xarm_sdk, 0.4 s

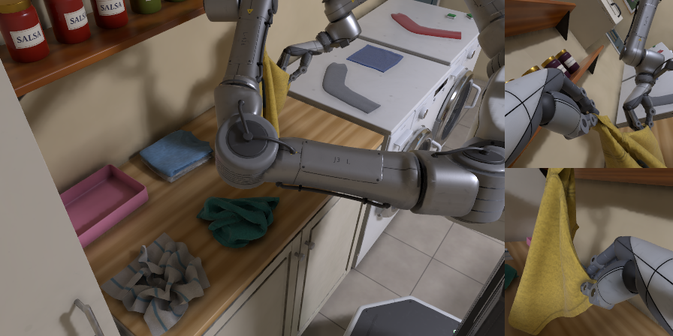R 662 -158 239, 9 51 -85, 85 41 33, 0, tips 19 52 130, 27 62 136, 7 59 134, -11 55 132. L 684 -16 457, 14 -43 -89, -27 85 -45, 0, tips 19 -52 131, 26 -64 137, 7 -62 136, -11 -54 131. Base. Camera 128 864 915, 41 -63 -67, -84 -54 0
right.set_servo_cartesian([662.3, -158.2, 239.2, 158.7, -23.4, 124.6])
right.set_gripper_position(0)
right.move_thumb(19.2, 52.4, 130.3)
right.move_index(27.0, 61.7, 136.0)
right.move_middle(6.5, 58.8, 133.7)
right.move_ring(-11.2, 54.6, 131.6)
left.set_servo_cartesian([684.3, -16.2, 456.6, -153.2, 0.4, -162.5])
left.set_gripper_position(0)
left.move_thumb(19.1, -52.2, 131.3)
left.move_index(25.6, -63.9, 136.9)
left.move_middle(6.6, -61.8, 136.3)
left.move_ring(-11.2, -54.0, 131.5)
base.move(0.0, 0.0, 0.0)

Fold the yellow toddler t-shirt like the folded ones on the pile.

right.set_servo_cartesian([665.0, -183.2, 258.6, 154.8, -14.6, 124.9])
right.move_thumb(22.1, 77.7, 115.9)
right.move_index(20.7, 38.0, 124.9)
right.move_middle(6.0, 49.8, 129.6)
left.set_servo_cartesian([688.7, -19.0, 458.0, -151.9, 0.3, -161.1])
left.move_thumb(22.1, -80.6, 114.3)
left.move_index(21.0, -37.4, 124.7)
left.move_middle(5.8, -48.0, 129.4)
left.move_ring(-11.3, -54.0, 131.5)
